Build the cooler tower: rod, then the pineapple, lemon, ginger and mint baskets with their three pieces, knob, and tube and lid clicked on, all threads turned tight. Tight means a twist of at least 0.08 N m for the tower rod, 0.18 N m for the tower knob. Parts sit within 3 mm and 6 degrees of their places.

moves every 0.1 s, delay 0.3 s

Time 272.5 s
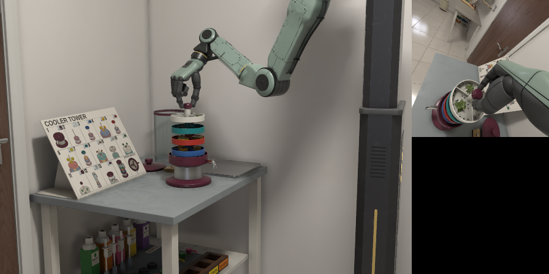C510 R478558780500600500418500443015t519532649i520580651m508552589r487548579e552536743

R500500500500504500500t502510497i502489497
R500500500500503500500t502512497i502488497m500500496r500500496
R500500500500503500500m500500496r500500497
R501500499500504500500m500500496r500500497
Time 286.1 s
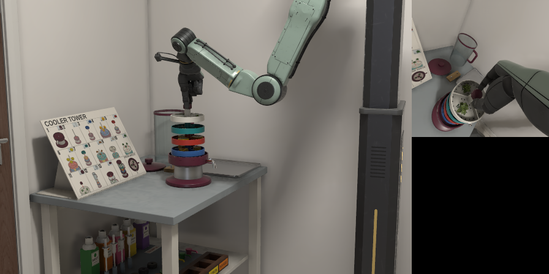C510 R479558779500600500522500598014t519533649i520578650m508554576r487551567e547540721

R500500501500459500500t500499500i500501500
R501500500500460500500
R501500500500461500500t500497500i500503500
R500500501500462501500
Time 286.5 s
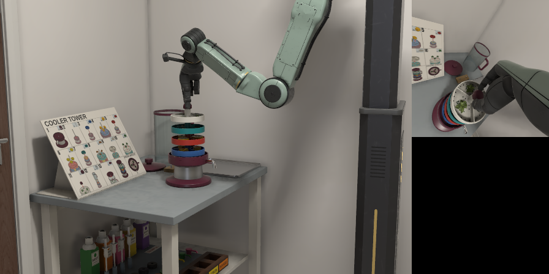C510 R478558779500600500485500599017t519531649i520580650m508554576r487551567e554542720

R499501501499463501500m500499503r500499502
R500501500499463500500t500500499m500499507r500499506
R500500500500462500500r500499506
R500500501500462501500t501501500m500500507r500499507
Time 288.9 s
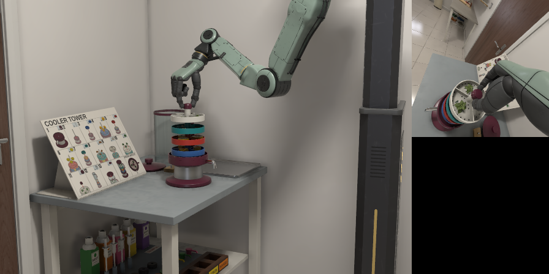C510 R478558779500600500415500447015t519532649i521579650m507552590r487548580e553536742

R500499500500506500500t502511498m500500496r500500497
R500500500500521500500m500500496r500500497
R500500499500537500500m500500496r500500497
R500500499501543500500m500500496r500501497
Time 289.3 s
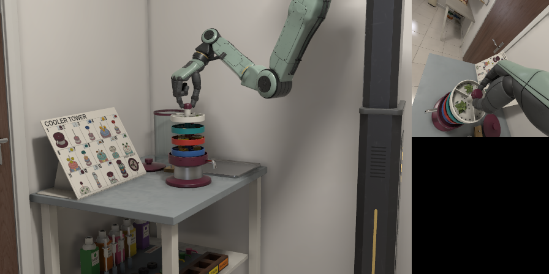C510 R478558780500600500413500451013t519533649i521578650m508552585r487549575e554537741

R500500499501542500500
R500500500501541500500m500500496r500501497
R499500500501539500500
R499500500500538500500m500501497r500501497
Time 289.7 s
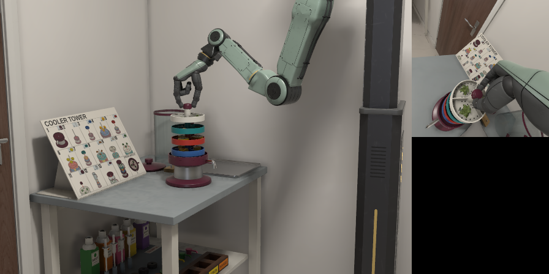C510 R478558780500600500400501504013t518533649i521578650m508552580r487549571e560542732

R500500499500538500500
R499500499501538500500
R499500500501538499500t504511497m500501500r499501499
R499500500501539499500
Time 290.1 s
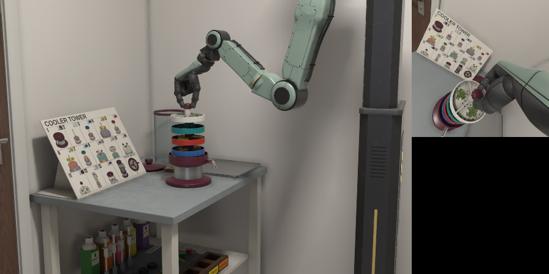C510 R479558780500600499420501560013t518533649i521578650m508553576r487550568e564545723

R499500500501540499500
R499500500500541499500
R498500500500542499500
R498500500500534499500
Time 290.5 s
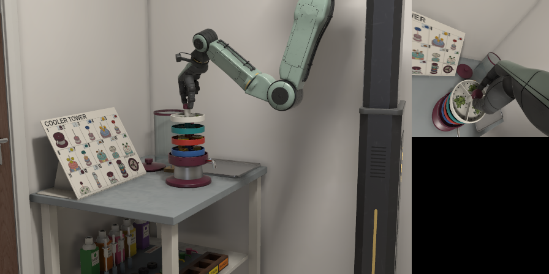C510 R479558779500600500468500595014t519533649i521578650m508554576r486551567e560544719

R498499500500517499500
R498499500500505499500
hold
hold
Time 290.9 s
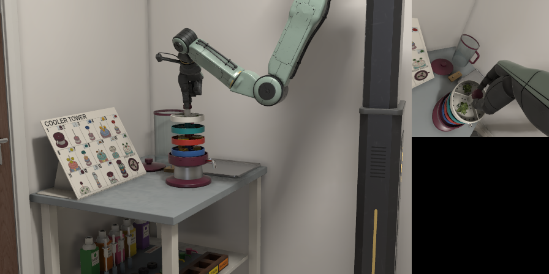C510 R479558779500600500521500598014t518533648i521578650m508554576r486551567e549540721

R500500500500500500500
hold
hold
hold
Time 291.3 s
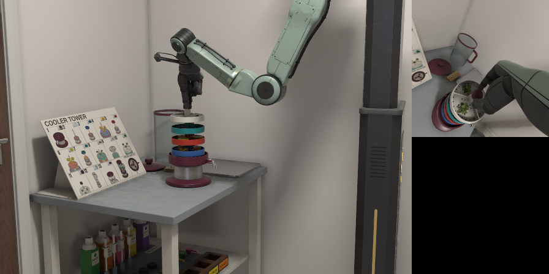C510 R479558779500600500523500597014t518533648i521578650m508554576r486551567e547540721

R500500500
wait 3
R499500501500498500500t503508498i501493498
R498500501500494500500t501503500i500498500
R498500501500480500500t500499500i500501500
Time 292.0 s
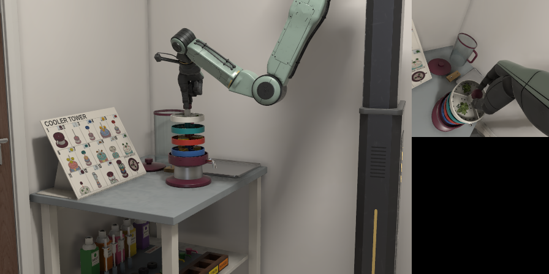C510 R479558779500600500523500597014t519533648i521578650m508554576r486551567e548540721

R498500501499464500500
R500500501500459500500i500501500
R501500500500460501500t499500500i500501500
R501500500500462501500t500498500i500503500
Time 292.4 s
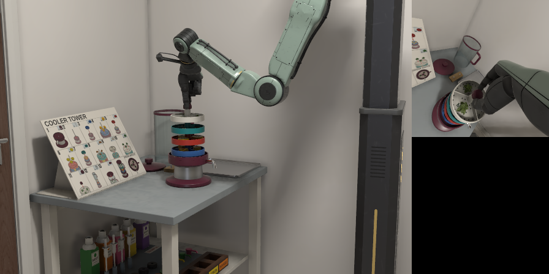C510 R478558779500600500508500600016t519532649i520579650m508554576r486551567e551541720

R500500500500463501500t500498500
R500500500500463500500
R500500501500463500500m500499504r500498504
R500500501499462501500m500498508r501497507
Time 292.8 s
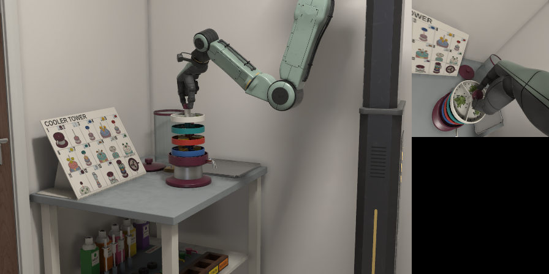C510 R478558779501600500449500586018t519530649i520581650m508554576r486551567e561545720

R500500500499462501500i499501500m500498509r501497508
R500500500499461500500m500500507r500499507
R500501500499460500500m500500505r500500505
R500500500499459500500
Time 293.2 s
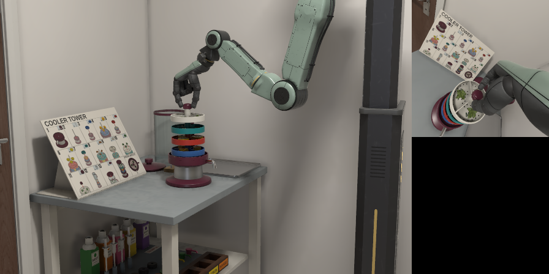C510 R478558779501600500410500544020t519529649i520582650m508553580r486549571e564545724

R500500500499457500500m500500503r500500502
R500500500499456500500
R500500500499467499500r500500501
R500499500499486499500
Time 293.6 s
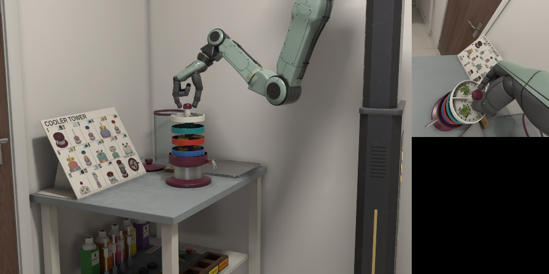C510 R478558779500600501401500484020t519529649i520584650m508552587r486548578e559541734

hold
hold
R501500500500500500500
hold
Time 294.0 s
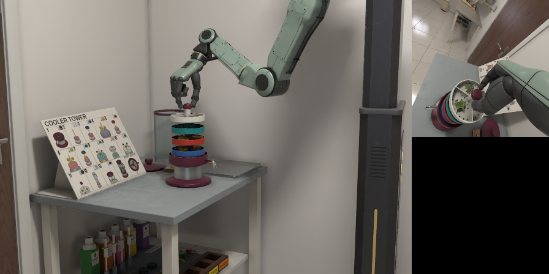C510 R478558780500600500419500441020t519529649i520584650m508552589r486548579e552535743

Rt500502500i500498500
R500500500500501500500t500505500i501495500
R500500499500503500500t500505500
R500500499500504500500t500505500i501495500
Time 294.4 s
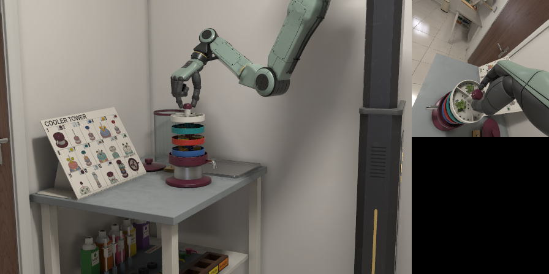C510 R478558779500600500419500441020t519529649i520584650m508552589r487548579e552535743

R500500499500503500500t500501500i500499500
R500500500500503500500t501505499i500495499m500500499r500500499
R500500500500504500500t502509498i501492498m500500496r500500496
R500500500500504500500t502511497i501490497
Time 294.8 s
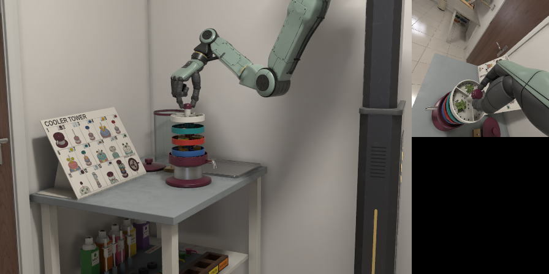C510 R478558779500600500417500444015t519532649i521580650m508552589r487548579e553536743

R500500499500503500500t502512497i501489497m500500496r500500496
R500500499500503500500i501490498m500500496r500500497
R500500500500507500500m500500496r500500497
R500500500500523500500t503511498m500500496r500501497
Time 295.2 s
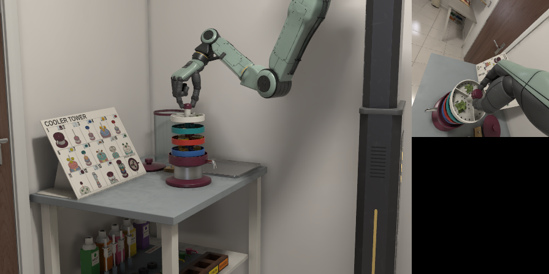C510 R478558780500600500414500449013t519533649i521579650m508552586r487548576e553537742

R501500499500538500500
R501500499501542500500m500500496r500501497
R500500499501541500500
R500500499500540500500m500501497r500501497
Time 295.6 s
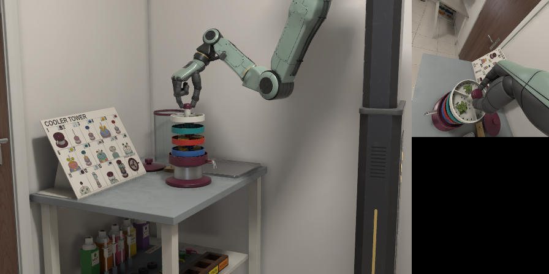C510 R478558780500600500406500465013t519533649i520578650m509552581r487549572e556539738

R500500499500539500500
R500500499501538500500
R499500499501538500500m500501499r500502499
R499500499501538500500
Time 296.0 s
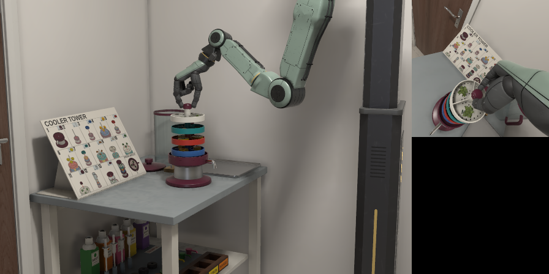C510 R478558780500600499404501527013t519533649i520578650m509553577r486550569e563544727

R499500499501538499500
R499500499500539499500
R499500500500540500500
R499500500501541499500
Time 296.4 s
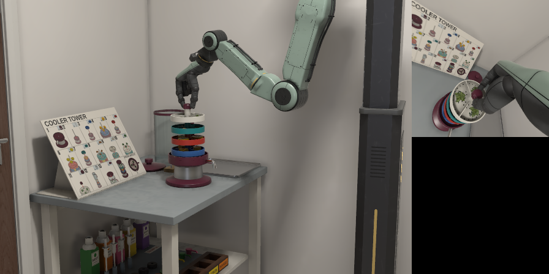C510 R479558780500600499435500576014t518533649i520578650m509554576r486552567e564545720

R498500499501542499500
R498500500500534499500
R498500500500517499500
R499500500500505499500
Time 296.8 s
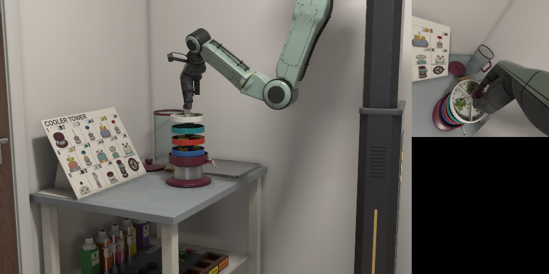C510 R479558779499600500491500600014t518533649i520578650m509554576r486552567e555543720

Rt505511497
hold
R498500501500499500500t502506499i500495499
R498500501500498500500t499501500i500499500
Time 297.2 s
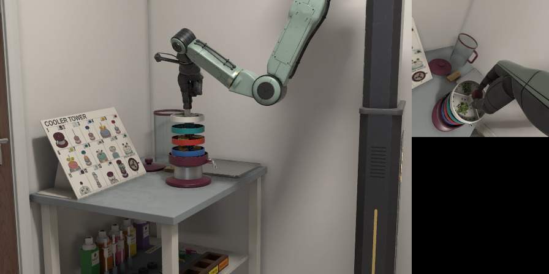C510 R479558779500600500522500597014t518533649i520578650m509554576r486552567e548540721

R499500501500489500500t499500500i500501500
R499500501499473500500t500499500
R499500501499461500500i500501500
R501500500500459500500t500499500i500501500
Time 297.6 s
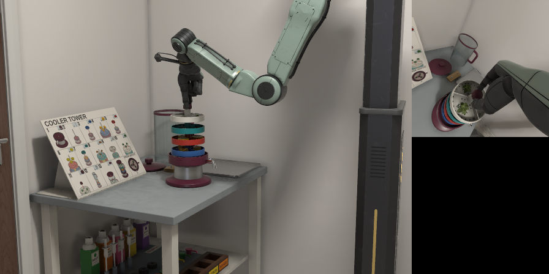C510 R479558779500600500521500598015t518532649i520579650m509554576r486552567e548540721

R501500500500461501500t499496500i499504500
R500500501500462501500
R500500501500462501500t500498500m500499503r500499503
R500500500500463501500t501500500m500498508r500499506
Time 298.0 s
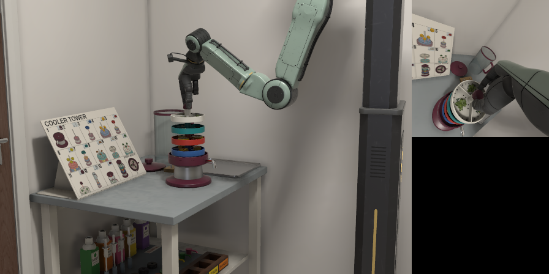C510 R478558779501600500471501596018t518530649i520580650m509554576r486552567e558544720

R500500500500463501500t501501500m500498509r500499506
R500500500499462500500t501501500m499499508r500499506
R500500501499461500500m499500503r500498505
R500500501500460501500m499500503r500498505
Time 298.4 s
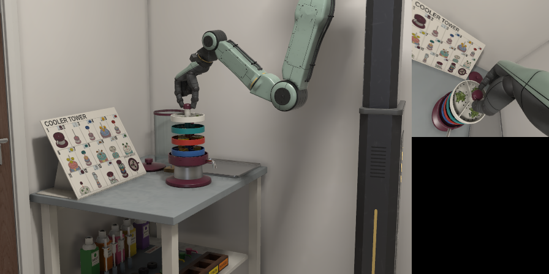C510 R478558779501600500423500564021t518528649i520584650m509553579r487551570e564545721

R500501501499460500500m500500503
R500500500499459500500r500499502
R500499500499456500500m500501502
R500500500499458500500r500500501
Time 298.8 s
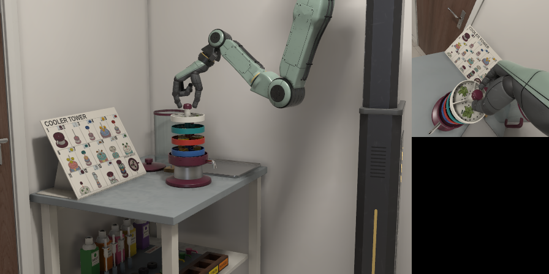C510 R478558779500600501400500509020t519528649i520584650m508552586r487549577e562543729

R500499501499474500500
hold
hold
hold
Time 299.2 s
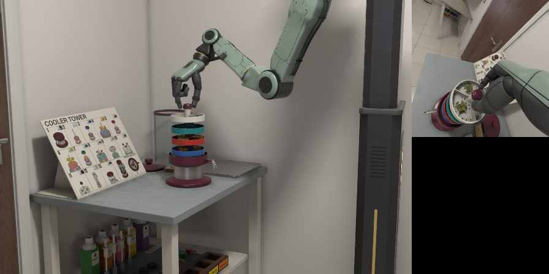C510 R478558779500600500415500447020t519528649i520584650m508552589r487548579e553537742

hold
R499501500
Rt501504500i501494500
R500500500500502500500t501506500i501493500
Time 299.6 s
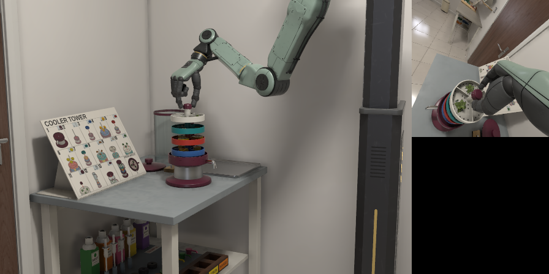C510 R478558779500600500419500441021t519528649i520584650m508552589r487549580e552535743

R501500500500503500500i501493500
R500500499500503500500t500500499i501493500
R500500499500504500500t500503499i500495499
R500500500500504500500t501508498i501492497m500500498r500500497
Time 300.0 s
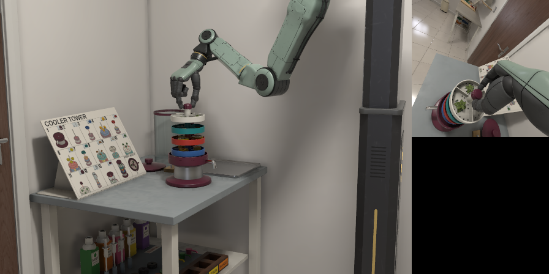C510 R478558780500600500418500442016t519531649i520580651m508552589r487549580e552536743

R500500500500503500500t502513497i501490496m500500496r500500496
R501500500500503500500
R501499500501503500500m500500496r500500497
R500499500501504500500t502511498m500500496r500500497
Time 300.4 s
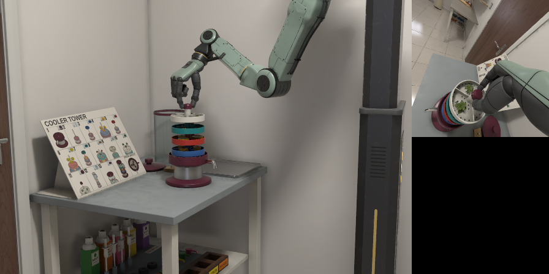C510 R478558779500600499415500447014t519531649i521577651m508552589r487549579e553536742

R500499500500513500500t502510498m500500496r500500497
R500499500500530500500m500500496r500501497
R500499500500541500500m500500496r500501497
R501499499500542500500
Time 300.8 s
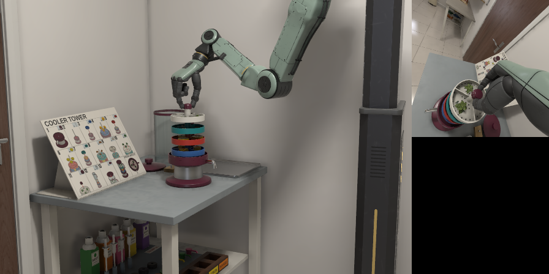C510 R478558780500600500413500451013t519533648i520578650m508553584r487549575e554537741

R500500499501540500500m500500497r500501497
R500500500501539500500
R500499499501538500500t503510498m500501498r500501497
R500499499501538500500
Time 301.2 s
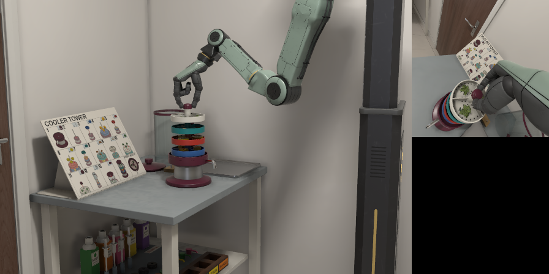C510 R478558780501600499400501503013t518533648i521578650m508553579r487550571e561542731

R500500499501538500500
R499500499501538500500
R499500499501538500500
R499500499500538499500
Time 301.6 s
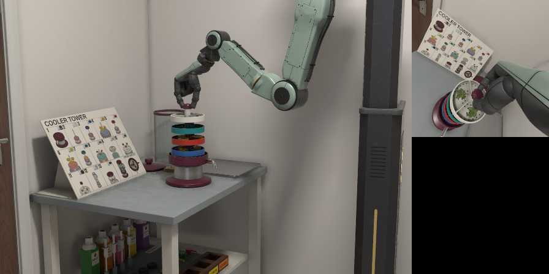C510 R478558780500600499419501559014t518532648i521577650m508554577r487551568e564545722

R499500499500540499500
R498500499500542499500
R498499499500541499500
R498499499500528499500t504511498i501490498m500500499r500501500
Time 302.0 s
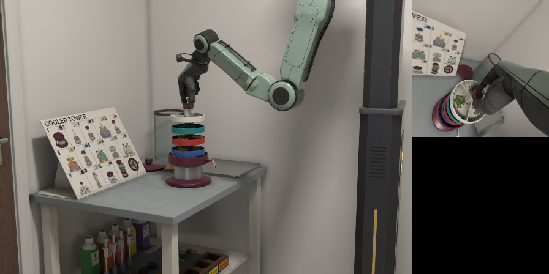C510 R479558780500600500466500594014t518532648i521577650m508554576r487551567e560544719

hold
R499499500
R499499500500500499500
R498500500
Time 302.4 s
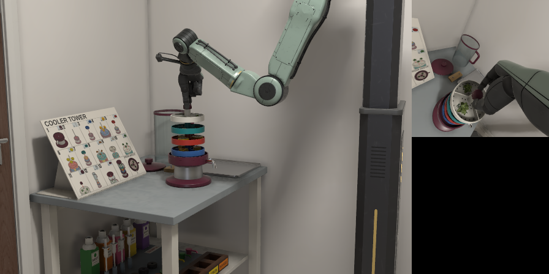C510 R479558779499600500521500598014t518533648i520578650m508554576r487551567e548540721

hold
R500500500500500500500
hold
R499500500
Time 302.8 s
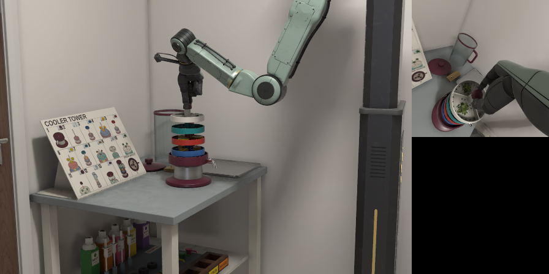C510 R479558779500600500523500597014t519533649i520578650m508554576r486552567e547540721

hold
R500500500
hold
hold
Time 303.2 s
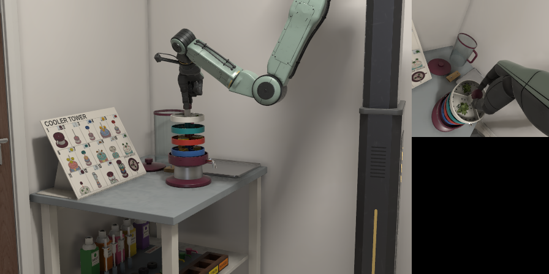C510 R479558779500600500523500597014t519533649i520578650m508554576r486552567e548540721

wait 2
R498500500500498500500t502506499i501494499
R498500500500494500500t500501500i500499500
R498500501499479500500t500499500i500501500
R498500501499464500500
R500500500500460500500t500499500i500501500
